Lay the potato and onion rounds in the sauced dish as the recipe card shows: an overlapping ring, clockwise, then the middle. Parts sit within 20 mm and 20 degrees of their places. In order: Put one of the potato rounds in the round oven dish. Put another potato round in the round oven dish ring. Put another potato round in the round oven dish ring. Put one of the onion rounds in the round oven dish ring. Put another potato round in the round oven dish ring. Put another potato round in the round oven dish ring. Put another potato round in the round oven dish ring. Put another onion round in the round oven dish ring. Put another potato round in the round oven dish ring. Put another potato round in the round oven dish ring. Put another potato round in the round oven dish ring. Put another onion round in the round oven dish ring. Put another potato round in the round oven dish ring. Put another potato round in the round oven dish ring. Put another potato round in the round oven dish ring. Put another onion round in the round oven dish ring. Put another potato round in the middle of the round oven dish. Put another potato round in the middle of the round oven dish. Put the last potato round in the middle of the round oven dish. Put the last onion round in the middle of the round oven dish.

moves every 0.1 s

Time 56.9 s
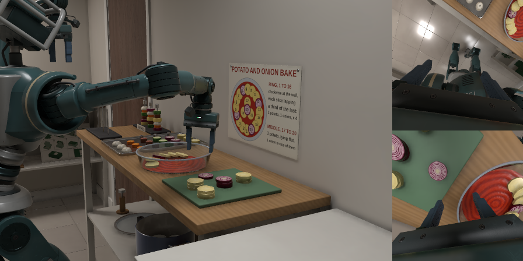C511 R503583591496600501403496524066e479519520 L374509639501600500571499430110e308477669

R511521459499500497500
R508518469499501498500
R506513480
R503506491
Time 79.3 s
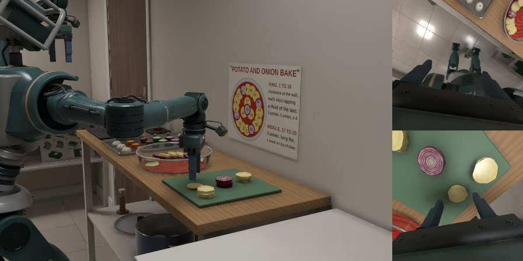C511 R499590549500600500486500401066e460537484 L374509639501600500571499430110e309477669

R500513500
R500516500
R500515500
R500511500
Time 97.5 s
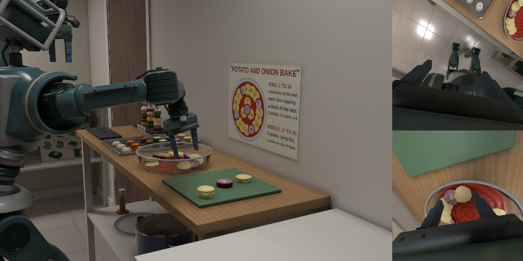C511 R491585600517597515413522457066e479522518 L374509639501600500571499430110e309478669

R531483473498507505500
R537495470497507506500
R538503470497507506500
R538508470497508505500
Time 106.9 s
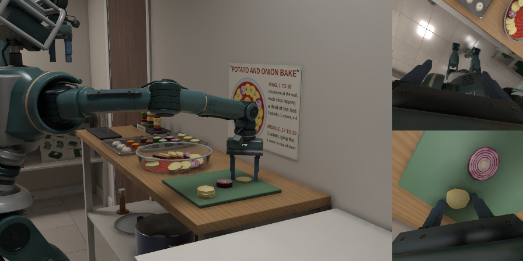C511 R538599567500600499401500514056e480530521 L374509639501600500571499430110e309477669

hold
hold
hold
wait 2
R497491501
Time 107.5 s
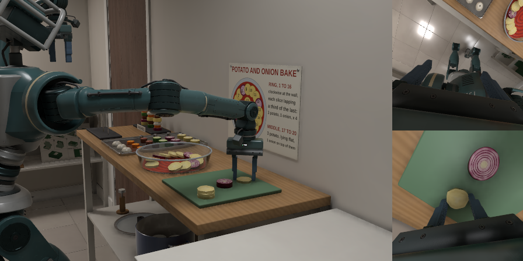C511 R538599567500600499401500514047e480530521 L374509639501600500571499430110e309477669

R492481504
R478476512500501498500e495487487
R464476520500502497500
R457480524500503496500
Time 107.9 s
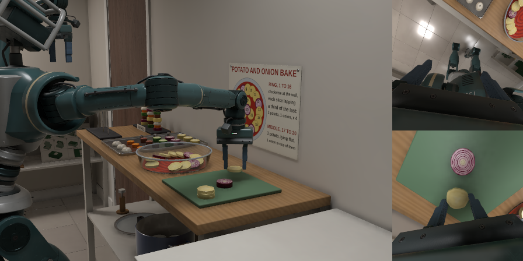C511 R528589572503600500401503515047e478525515 L374509639501600500571499430110e309478669

R456486525499504495500
R455490525499504495500
R454492525500504495500
R454495526500504495500
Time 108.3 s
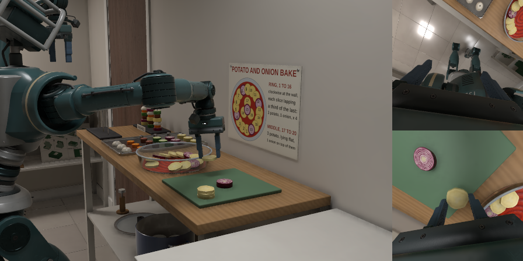C511 R508584582511599499403511521047e477523512 L374509639501600500571499430110e309478669

R454497526500504495500e503489514
R454498526500504495500
R453498526500504494500
R453498526500503495500
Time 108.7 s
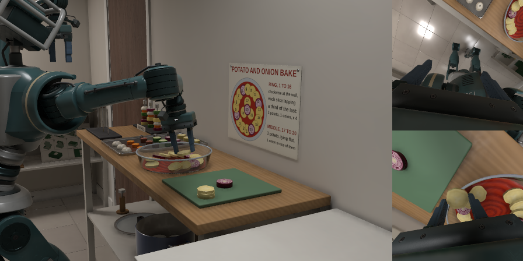C511 R487583593520598497406520526047e479519520 L374509639501600500571499430110e309477669

R456498525501503496500
R465499520e501488530
R475500514500501499500
R487500507
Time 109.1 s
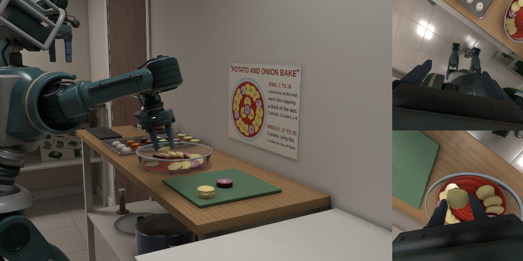C511 R471582602525597497408524529047e479514533 L374509639501600500571499430110e309478669

hold
hold
hold
R501508500
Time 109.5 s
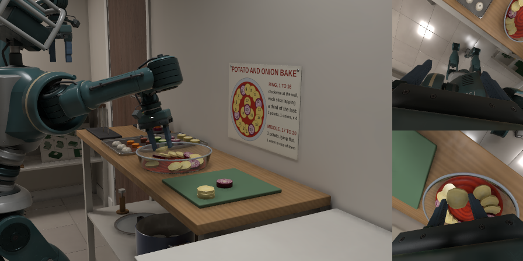C511 R470582602525597497408524529047e480514534 L374509639501600500571499430110e309478669

R503517500
R504527499
R504532499
R503526499
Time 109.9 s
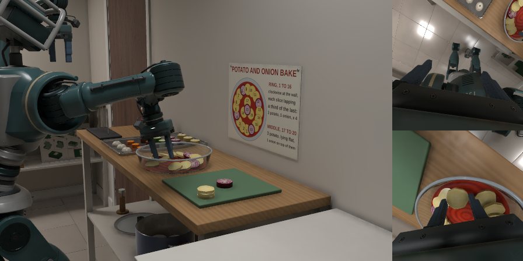C511 R472593602524597497407524529047e481519535 L374509639501600500571499430110e309478669

R502516500500500500510
R501507500
R501502500
hold
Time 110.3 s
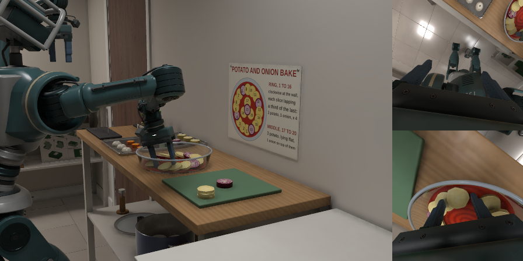C511 R472598602524597497407524529057e481521536 L374509639501600500571499430110e309478669

hold
hold
R499489500
R499478499501500500509
R506468491501501501500e496488480
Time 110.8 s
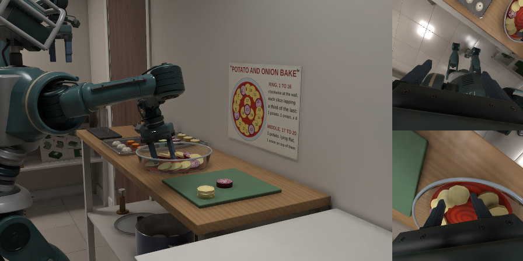C511 R472593602524597498407524530059e481519534 L374509639501600500571499430110e309478669

R515465480500502503500e494490467
R525473471501503504500e492500458
R533485466501503505500
R536493464501503506500
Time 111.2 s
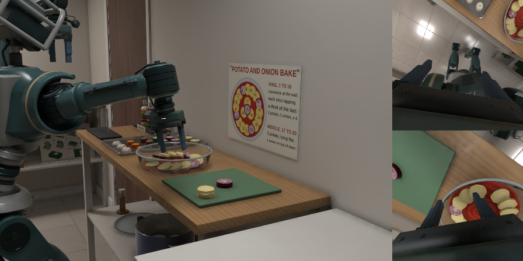C511 R483581591519598498408518533066e478519517 L374509639501600500571499430110e309478669

R537498463501504506500
R537503463501504506500
R537506463501504506500
R537508463501504505500
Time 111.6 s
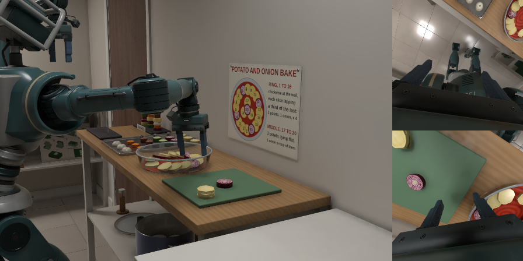C511 R500582574509600500408508539066e473526503 L374509639501600500571499430110e308478669

R536510464501503505500
R536513465500503505500
R534514467500503504500
R527512474500502502500e499500499
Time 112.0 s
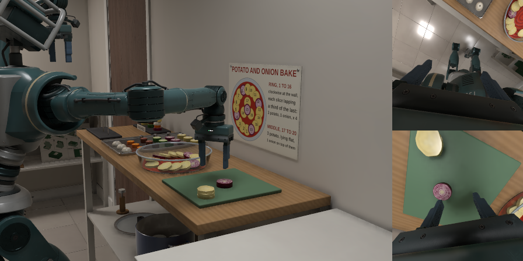C511 R516587559501600500410501544066e471530498 L374509639501600500571499430110e309478669

R518509482500501501500
R509504492
R502502497
hold
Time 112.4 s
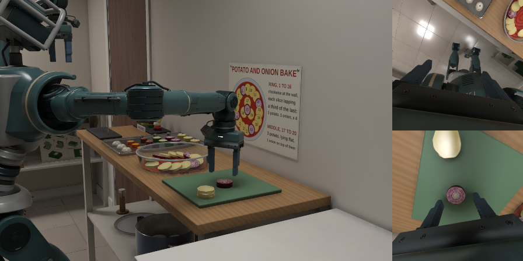C511 R521590554500600501410499544066e471530498 L374509639501600500571499430110e308478669

R500500500
R501501501
R503507501
R505513501
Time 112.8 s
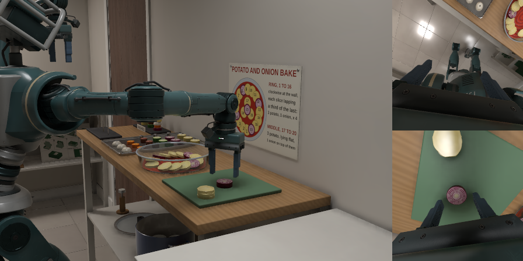C511 R522592554500600500410500544066e471530498 L374509639501600500571499430110e309478669

R504516501
R501515500
R500508500
R500502500500500499500
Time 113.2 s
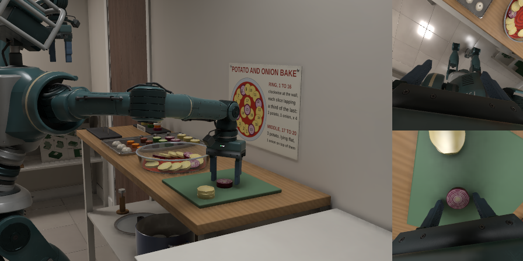C511 R522597555500600500410500544066e472530500 L374509639501600500571499430110e309478669

hold
R500500500500500500479
hold
hold
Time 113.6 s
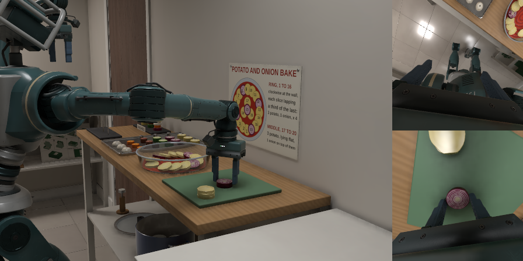C511 R522597555500600500410500544050e472530500 L374509639501600500571499430110e309478669

hold
hold
hold
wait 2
R497491503
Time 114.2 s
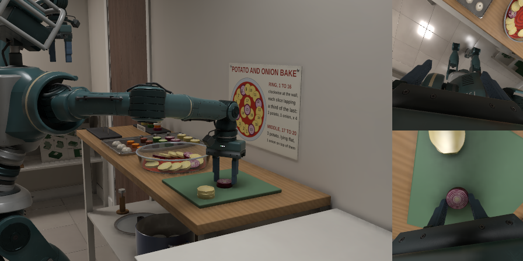C511 R522597555500600500410500544047e472530500 L374509639501600500571499430110e309478669

R492482508
R480479519499501499500
R469480529499503499500
R464483535499504499500
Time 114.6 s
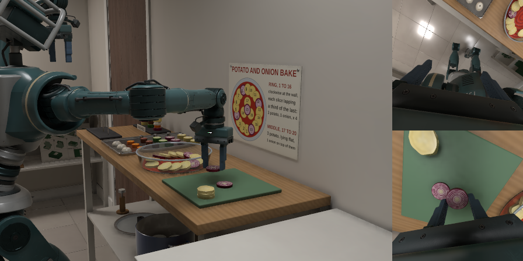C511 R512587564502600499412502547047e472529500 L374509639501600500571499430110e309477669

R462488535499505499500e506489513
R461492536499506499500
R461494536500506498500
R460497537500505498500
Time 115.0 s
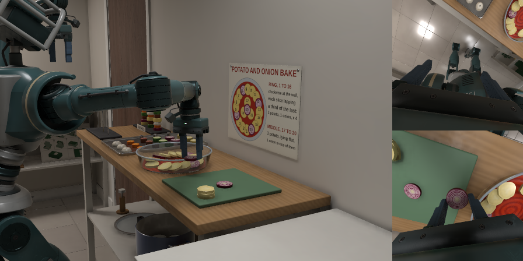C511 R494584580505600498416505554047e475524506 L374509639501600500571499430110e309477669

R461498536499505499500
R461499536499506499500e509483534
R461500537500506498500
R462500537500505498500
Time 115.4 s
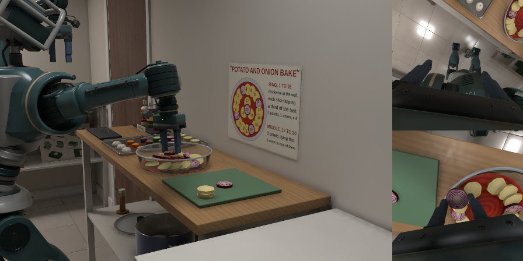C511 R476584596507600496421508561047e479518522 L374509639501600500571499430110e309478669

R463500535500505499500
R470500527
R479500518500501500500
R490500509
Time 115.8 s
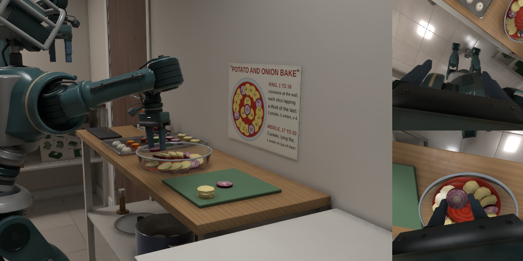C511 R464584606508600495423509563047e480514537 L374509639501600500571499430110e309478669

hold
hold
R500500500
R500501500
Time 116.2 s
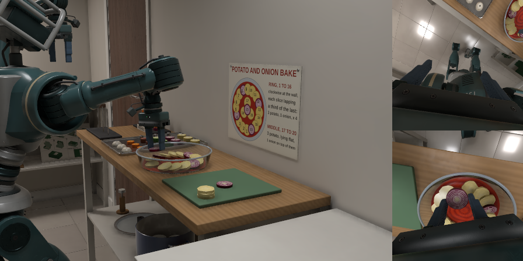C511 R464584607508600496423509564047e480514538 L374509639501600500571499430110e309478669

R501507500
R501515499e501503502
R501523499e502506503
R501527499e502509505
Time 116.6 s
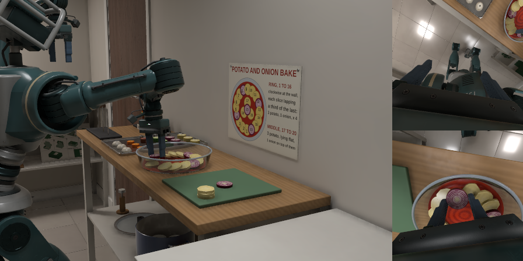C511 R465592606508600496423509563047e480516539 L374509639501600500571499430110e309477669

R502522500
R501513500500500500510
R500506500
hold
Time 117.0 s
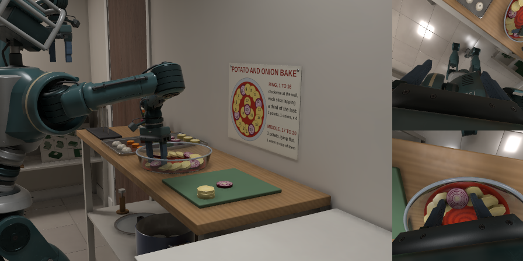C511 R465597606507600496423509563057e481519540 L374509639501600500571499430110e309478669

hold
hold
hold
R500489499
R501478497500500500509
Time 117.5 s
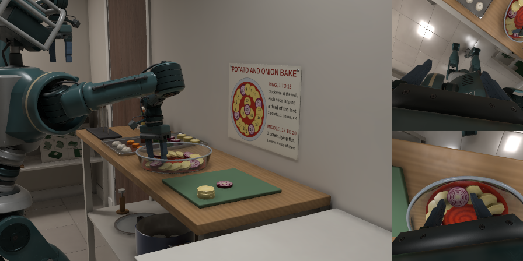C511 R465594606508600496423509563057e481518540 L374509639501600500571499430110e309478669

R507472485
R515471472501501501500
R522481461501502501500
R525493455501502502500
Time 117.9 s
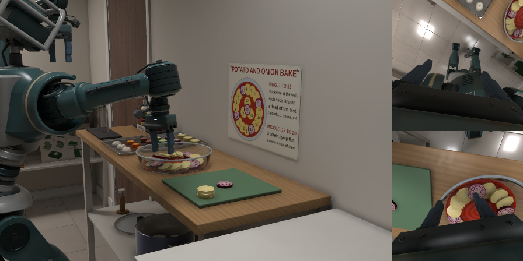C511 R471584595507600497424507565066e479517524 L374509639501600500571499430110e309478669

R525500453
R525502453500501501500e484518451
R526502453500502501500
R526503453501502502500
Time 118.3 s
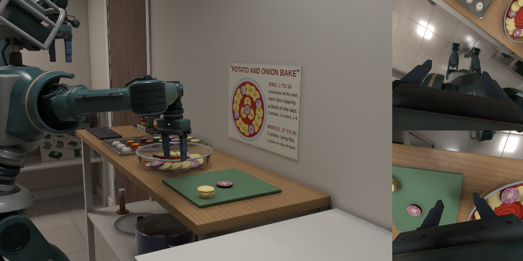C511 R484584572504600498426504567066e472526501 L374509639501600500571499430110e308477669

R526504453
R526504453500502501500
R526503454500502501500
R526503454500501501500
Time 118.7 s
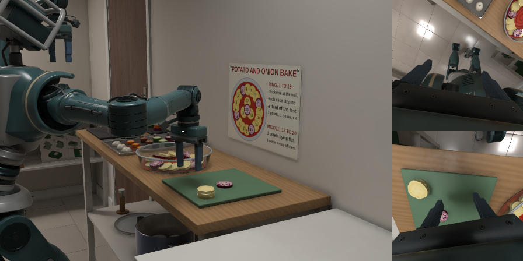C511 R496586551502600500427501569066e462536486 L374509639501600500571499430110e308477669

R526504453500501502500e481518483
R525504455501502501500e484517487
R520503465e489512492
R513502476499500500500
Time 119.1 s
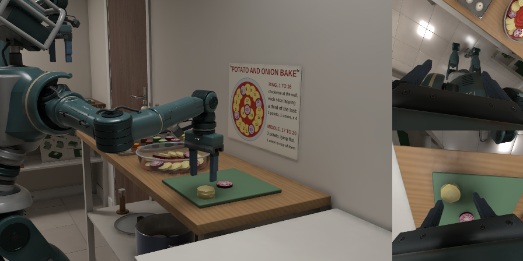C511 R506587534500600501429499570066e455543480 L374509639501600500571499430110e309478669

R507500489
R502500497
R500500500
hold
R500501500
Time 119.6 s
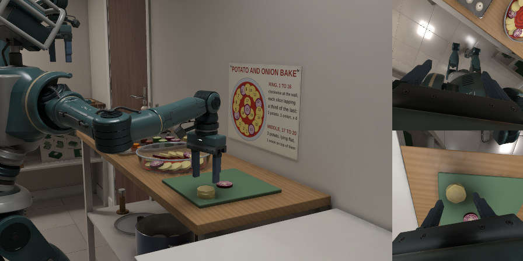C511 R507587532500600500428500570066e454544480 L374509639501600500571499430110e309477669

R501507500
R502514499
R503516499
R502514499
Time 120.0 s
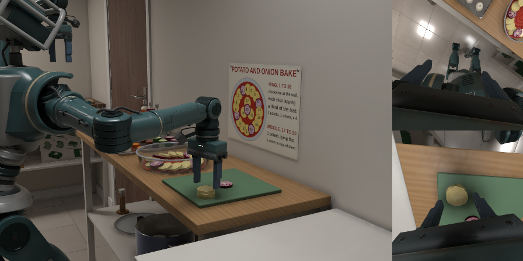C511 R508591531500600500428500570066e454543479 L374509639501600500571499430110e309477669

R501508499
hold
hold
R500500500501500500479
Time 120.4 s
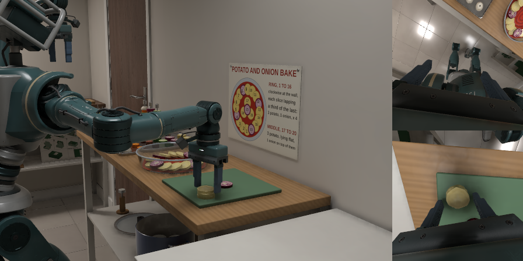C511 R509594531500600500428500570066e454543479 L374509639501600500571499430110e309477669

hold
hold
hold
hold
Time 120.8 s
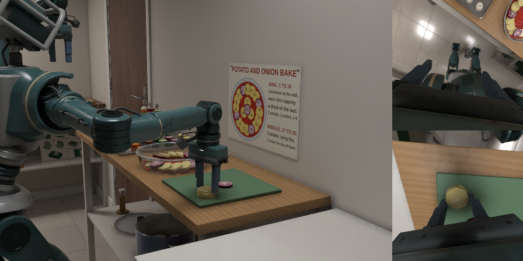C511 R509594531500600501428500570048e454544479 L374509639501600500571499430110e309477669

hold
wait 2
R499492504
R498484511
R494483527
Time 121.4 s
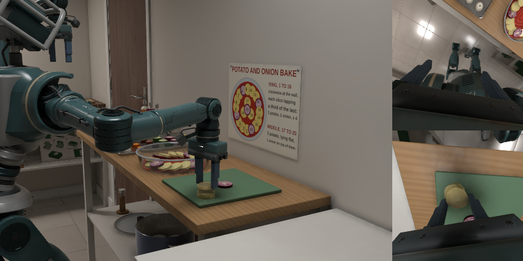C511 R508592533500600501428499570047e455543480 L374509639501600500571499430110e309477669

R491485541499501500500
R490488548
R490491550500502500500
R489494550
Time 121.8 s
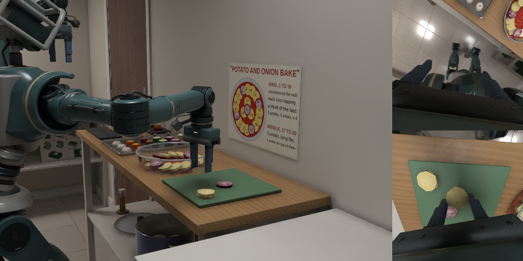C511 R504586553500600500430500571047e465534489 L374509639501600500571499430110e309477669

R489496550500502500500
R489497550e521476535
R489498550500502500500
R490498550
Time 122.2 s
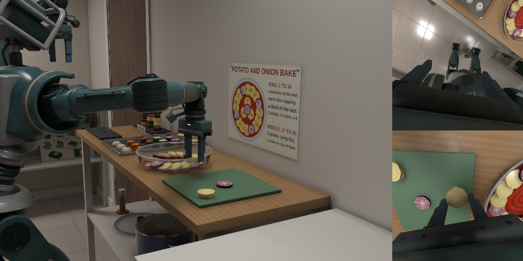C511 R498584576500600499432501573047e474524505 L374509639501600500571499430110e309477669

R490500550501502500500
R489501550501502499500
R489501550e509486546
R490501550500501500500
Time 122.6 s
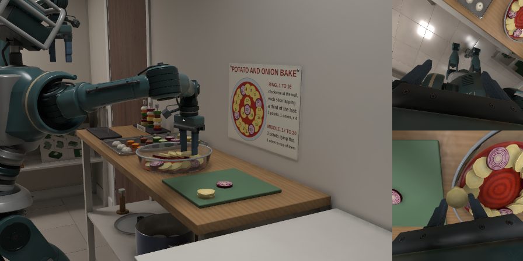C511 R493585598500600499433501575047e480518525 L374509639501600500571499430110e309477669

R490500550500502500500
R489501550
R489501548501501500500
R491500537
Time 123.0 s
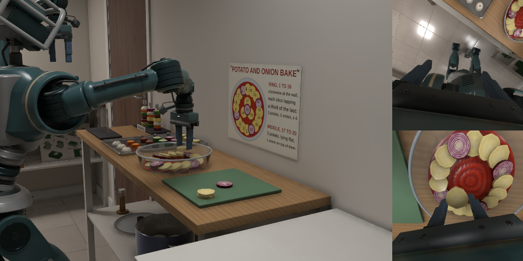C511 R488585620500600499435500576047e480516547 L374509639501600500571499430110e309477669

R495500525
R498500512
hold
hold
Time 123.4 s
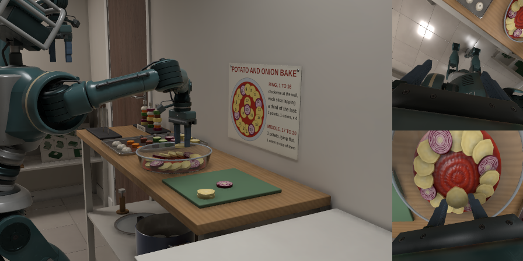C511 R486585627500600500435500576047e479517554 L374509639501600500571499430110e309477669

hold
hold
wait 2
R500500499
hold
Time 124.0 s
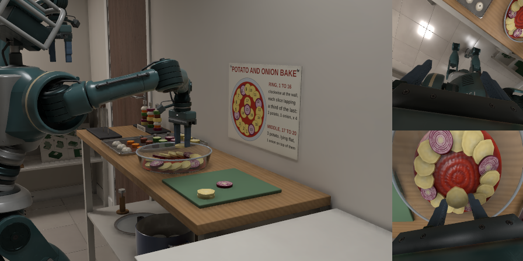C511 R486585627500600500435500576047e479517553 L374509639501600500571499430110e308477669

hold
hold
R500508500
R500517500
R500527500
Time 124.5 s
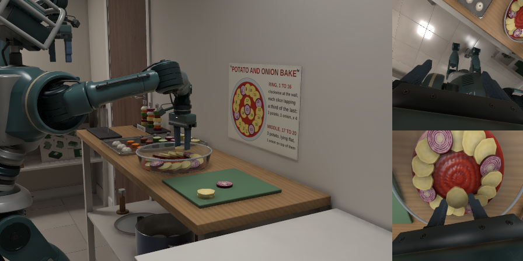C511 R486589627500600500435500576047e480518553 L374509639501600500571499430110e308477669

R500531500500500499500e501510505
R500525500
R499515500500500500510
R500507500
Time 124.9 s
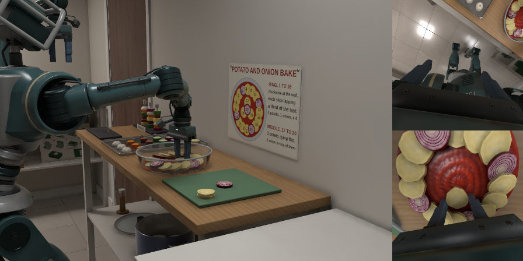C511 R486599627500600500435500576050e480522555 L374509639501600500571499430110e309477669

hold
hold
hold
hold
R500489500
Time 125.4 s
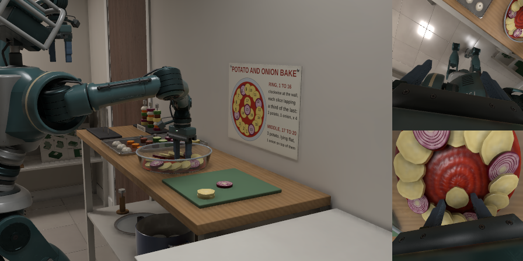C511 R486600627500600500435500576057e480522555 L374509639501600500571499430110e309477669

R500478497500500500509
R503470483500498500500
R507470467500495500500
R509477456500491500500
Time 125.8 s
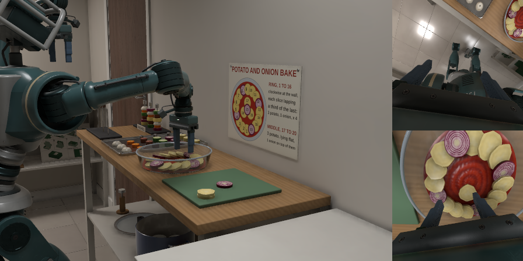C511 R488587617501600500431500573066e480517546 L374509639501600500571499430110e309477669

R510487450500487501500
R511495448500485501500
R512498448499485500500e494506451
R511500448499485500500e491509453
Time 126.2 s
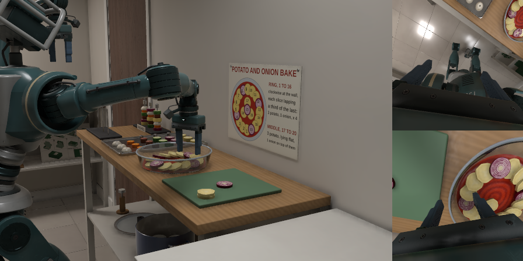C511 R494584594501600500417501555066e479519523 L374509639501600500571499430110e309477669

R511501448500485501500e488513453
R511503447500485501500e485516454
R511504447499485500500
R511504447499485500500
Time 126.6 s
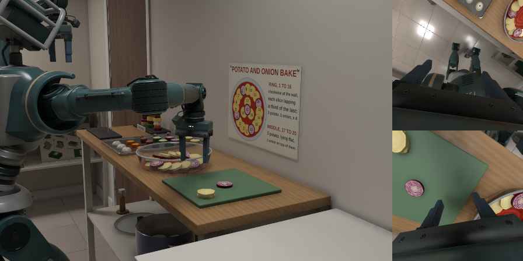C511 R499586570501600500406500535066e473526502 L374509639501600500571499430110e308477669

R511504448500485500500
R511505448500485500500
R512505448500485500500
R512505448499487500500
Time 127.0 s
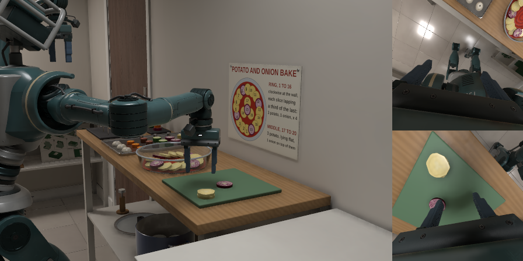C511 R505588547501600501401500513066e462536486 L374509639501600500571499430110e308477669

R511505450499489500500e478522481
R508504460500493500500e483516486
R505503474500497500500e489510492
R503502487
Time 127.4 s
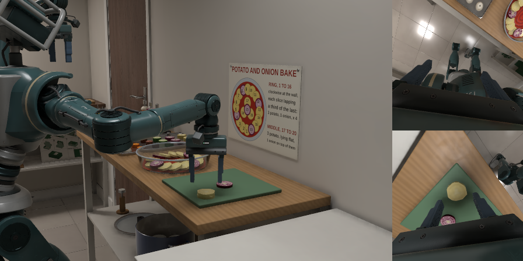C511 R508589531501600501400501504066e454543479 L374509639501600500571499430110e309478669

hold
R500500500
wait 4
R500500501
hold
